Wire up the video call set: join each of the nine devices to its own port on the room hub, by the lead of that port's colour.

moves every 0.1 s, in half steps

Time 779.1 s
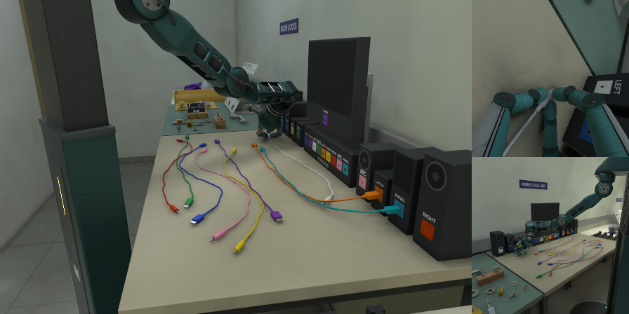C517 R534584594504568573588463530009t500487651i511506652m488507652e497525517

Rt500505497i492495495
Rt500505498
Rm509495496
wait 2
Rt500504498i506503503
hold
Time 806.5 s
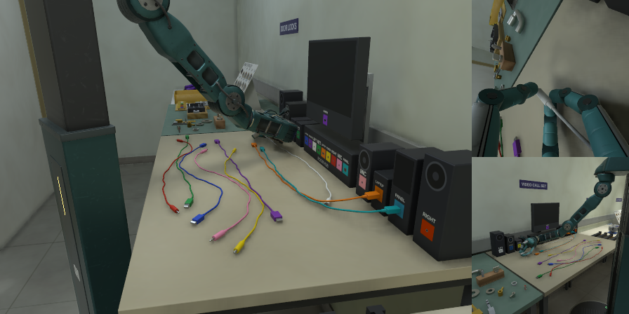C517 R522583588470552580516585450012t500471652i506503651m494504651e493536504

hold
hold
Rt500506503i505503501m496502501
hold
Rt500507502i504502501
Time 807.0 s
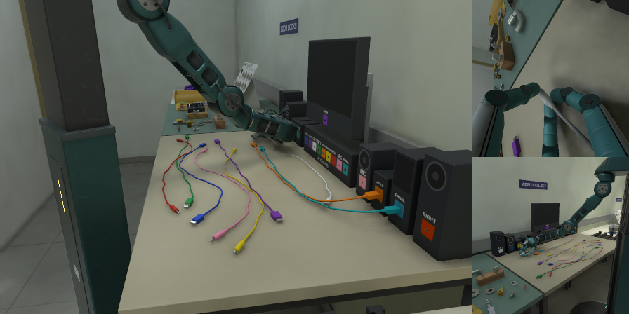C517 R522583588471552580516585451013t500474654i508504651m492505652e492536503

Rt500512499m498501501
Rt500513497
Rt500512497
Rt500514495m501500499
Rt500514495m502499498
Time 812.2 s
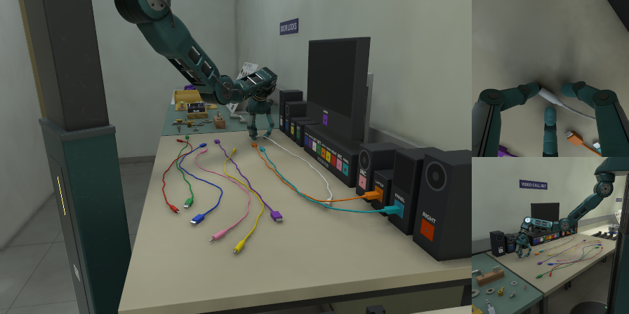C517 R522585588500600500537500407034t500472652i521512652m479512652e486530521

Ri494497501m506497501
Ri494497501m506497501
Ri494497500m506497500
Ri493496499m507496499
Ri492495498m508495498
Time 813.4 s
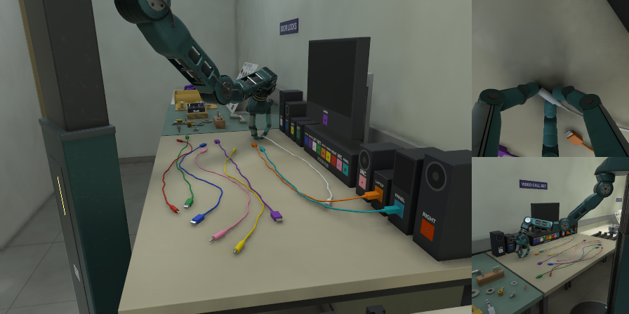C517 R522584588500600500536500407019t500472653i511506654m489507654e486530521

R501502497514500506500
R500500496525502510500
R499500494533504512500
R500502491536504513500
R498502492537504515500
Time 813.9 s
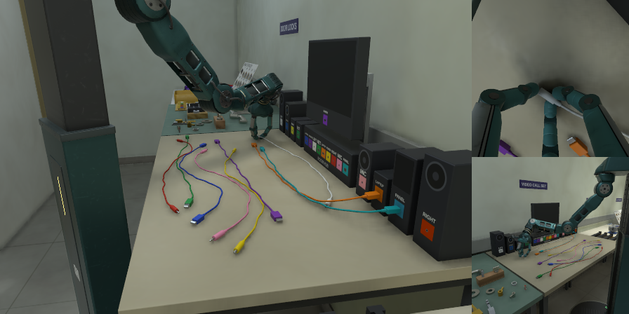C517 R522584587492597523534524409019t500473653i511506654m488507654e485537513

R496502493537504515500
R496504493536506513500
R496504493536506513500
R495504494536504513500
R496504493536504513500
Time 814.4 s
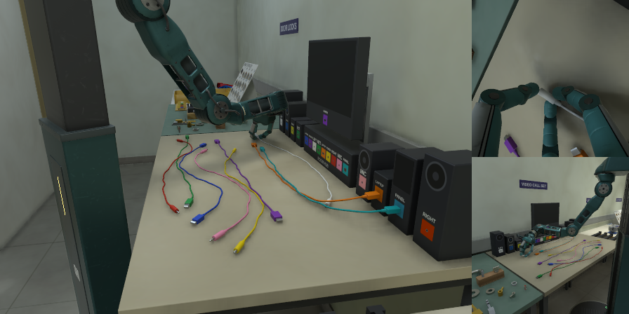C517 R521584586482583553525556421018t500473653i511506654m488507654e483543503

R496506493535504512500
R499506494534502510500
R500508496532502511500
R503506496530500510500
R501504497524500508500
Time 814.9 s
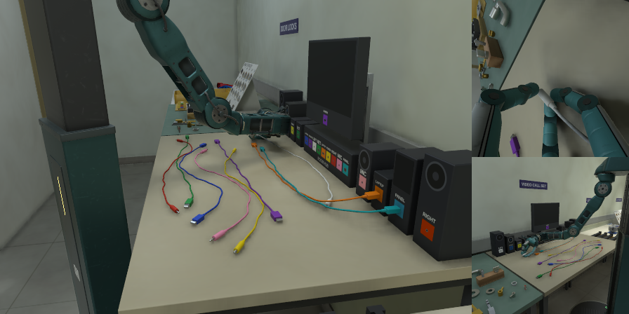C517 R520584585476561575517579441011t500473653i506503652m493504652e483544499

R501504497519500506500
R501504497513500504500
R502502499508500503500
hold
hold
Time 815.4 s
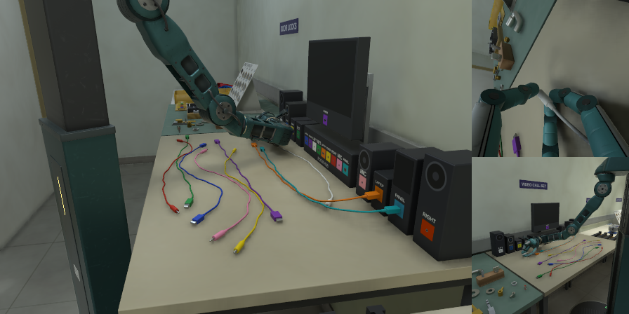C517 R521584585474551582513586450011t500473653i506503652m493504652e486542499

Rt500509500
Rt500510500
Rt500509500
Rt500511499
Rt500513498
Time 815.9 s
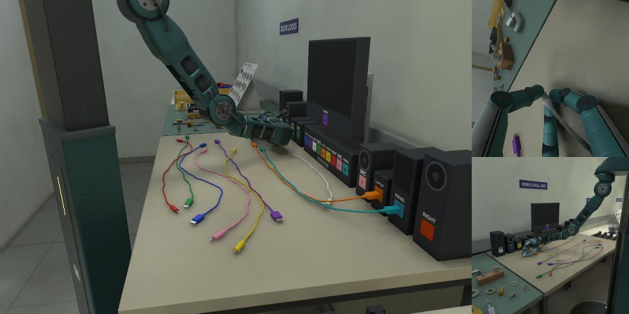C517 R520584585474552582514586450006t500481654i506503652m493504652e486542499

Rt500515495
Rt500515493
Rt500511493i495497497
Rt500505495i496498498m508496496
Rt500498499i495497498
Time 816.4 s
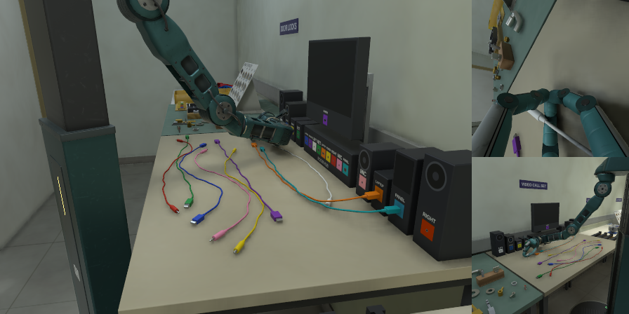C517 R520584585474552582514586450000t500490651i504502651m492505653e486542499

Rt500496501
Rt500496502
hold
Rt500489500
Rt500490500
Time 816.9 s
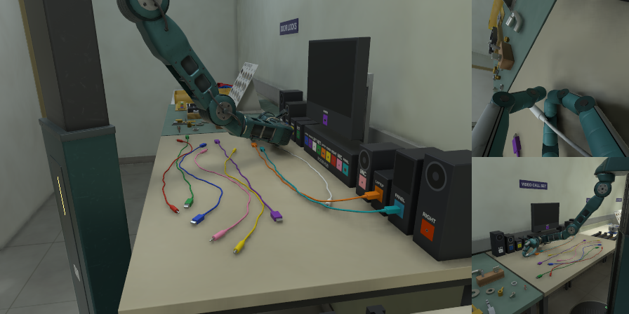C517 R520584585474552582514586450004t500482652i504502652m492505653e486542499

Rt500490500
hold
hold
hold
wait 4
R501502502491496505500
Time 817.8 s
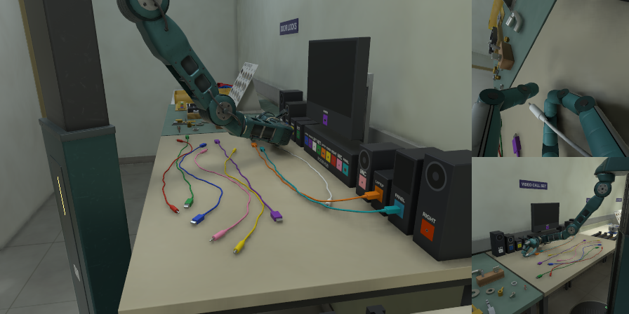C517 R520584585474552582514586450011t500472652i504502652m492505653e486542499

R501500502481490507500
R501498502474486511500
R500498500471484510500
R499498498471482510500
R496498496473482509500
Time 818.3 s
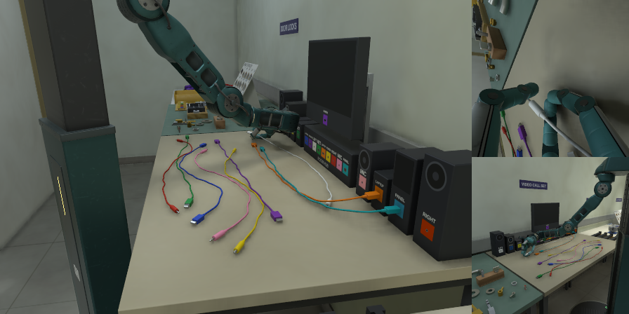C517 R520584585460565565514574434011t500472652i504502652m492505653e493536504

R494498492477484507500
R493500490482488505500
R493500490
R494502492
hold
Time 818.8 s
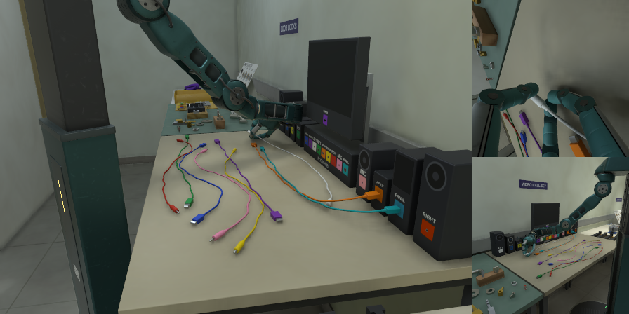C517 R518583582452571552517566427011t500472652i504502652m492505653e495533506

R499502498500500500500
hold
hold
hold
R500502500510502497500
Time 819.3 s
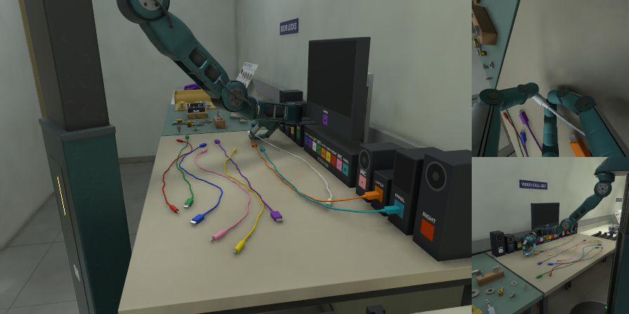C517 R518583582452571552517566427011t500472652i504502652m492505653e495533506

R498504501520504495500
R496504502526504494500
R496504502528504493500
R496504502528502493500
R496506502525502492500
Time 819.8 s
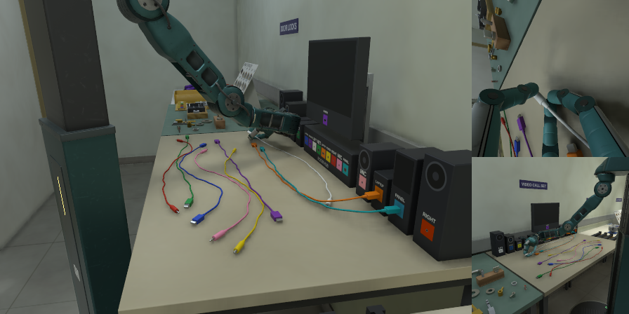C517 R517583583458560568520579442011t500472652i504502652m492505653e493536503

R497504504525504492500
R496506502524504495500
R498504501516502496500
hold
hold
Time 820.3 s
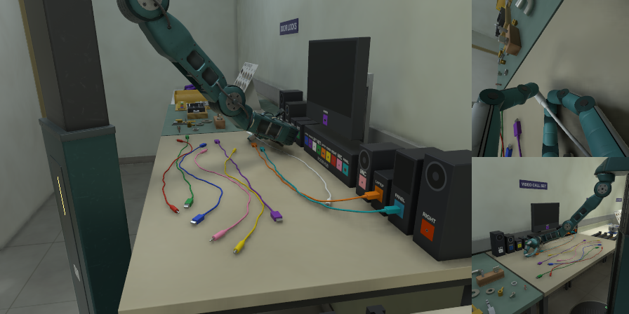C517 R517583583462550578522586455011t500472652i504502652m492505653e493536503

hold
hold
Rt500510501i506504501m498501500
Rt500510501
Rt500507500i506503501
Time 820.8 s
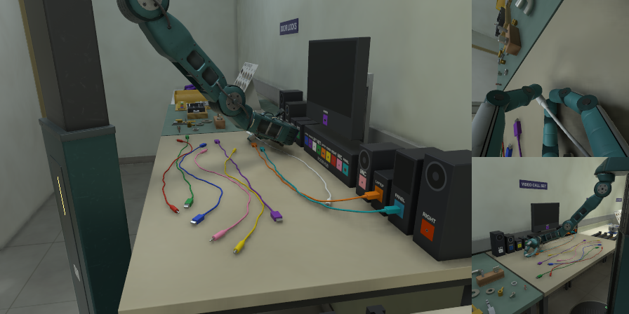C517 R517583583462550578522586455010t500480653i507504652m490506653e493536503

hold
hold
hold
hold
hold
hold
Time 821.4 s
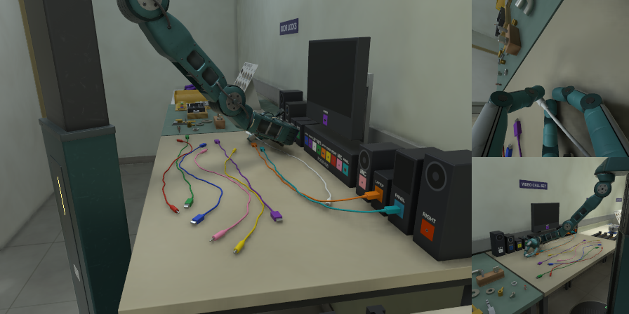C517 R517583583462550578522586455011t500482653i510506653m490506653e493536503

Rt500493500
hold
hold
hold
hold
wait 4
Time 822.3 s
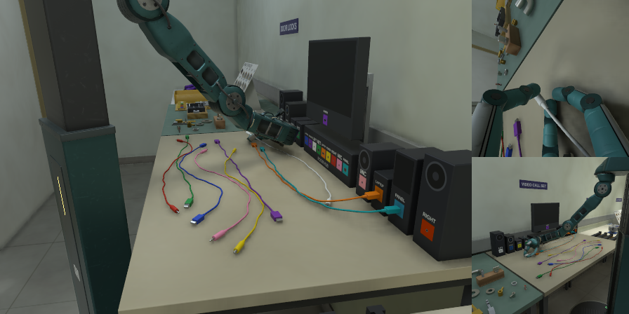C517 R517583583462550578522586455016t500475653i510506653m490506653e493536503

R499498503489500510500
R499492503480500522500
R496490500475498526500
R495492498477498525500
R490492498478498522500
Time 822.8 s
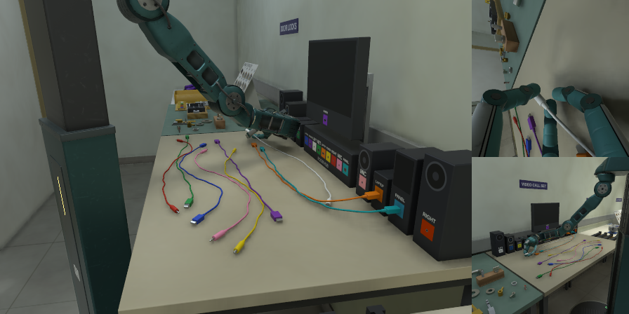C517 R515581583451555568507580440016t500475653i510506653m490506653e493536503

R489494496479498520500
R488498495487498513500
R492500497
R495502498
hold
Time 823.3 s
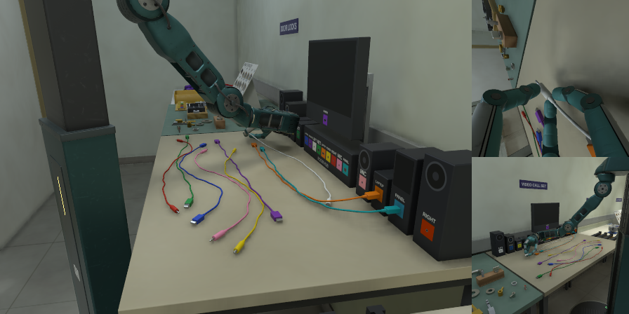C517 R513580582446557562502575434016t500475653i510506653m490506653e492537503

hold
hold
Rt500510500
hold
Rt500509500
hold
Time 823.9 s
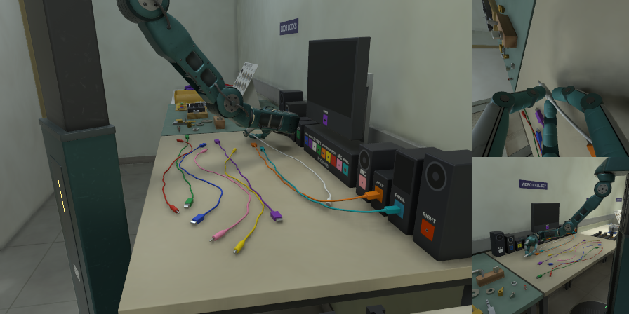C517 R513580582446557563502575434010t500484653i510506653m490506653e492537503

hold
hold
hold
Ri500500499
hold
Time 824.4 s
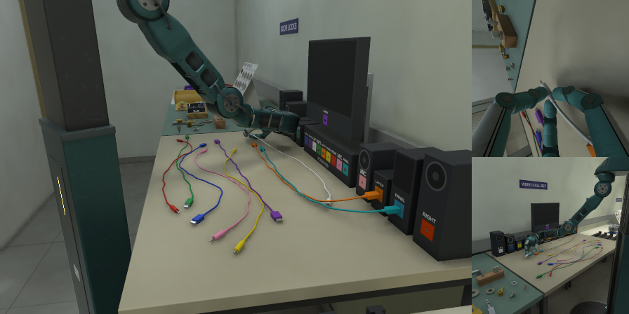C517 R513580582446557563502575434009t500486653i511506653m489506653e492537503

hold
hold
R500490500
R500478500
R496472502500498496500
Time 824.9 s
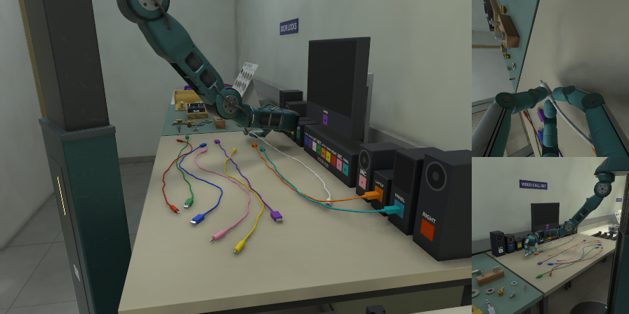C517 R513578582446557562502575434009t500486653i511506652m489506653e490538502

R494470505501494493500
R488478511500486487500
R482488513501482479500
R479492517500478473500
R479492517499476471500
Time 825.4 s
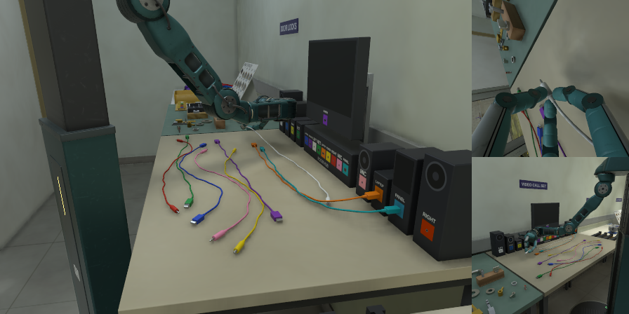C517 R510573584448565556521573435009t500486653i511506652m489506653e489538504

R480490519501474470500
R481492516501474470500
R487492518500476469500m500500499
R489494519498476470500i499500501
R492494520499476471500
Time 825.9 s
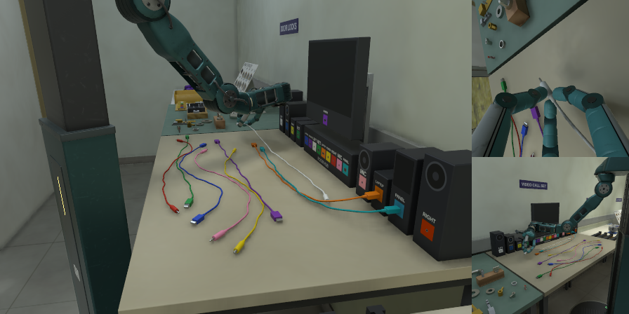C517 R506571589457578545554562444009t500486653i511506652m489506652e489535511

R495494521499474471500m501499499
R499496521499474471500
R502496521498474470500m500500501
R504496521496476470500m500500501
R504496521497476472500
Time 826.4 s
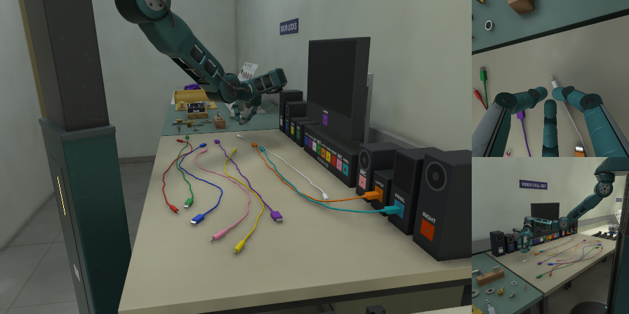C517 R506569594470589535580544459009t500486653i510506653m489506653e490528520

R506494521497474472500
R509494522497474472500
R511494521497472472500
R512496519495472473500
R511494517495472473500
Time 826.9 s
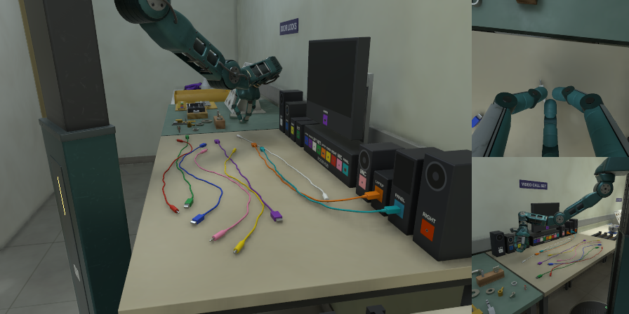C517 R509568599485595527596521480008t500486653i510506653m490506653e491519530

R511494517495472473500
R510496515495472473500
R511496512495472476500
R510496511495470476500
R510496511495470476500
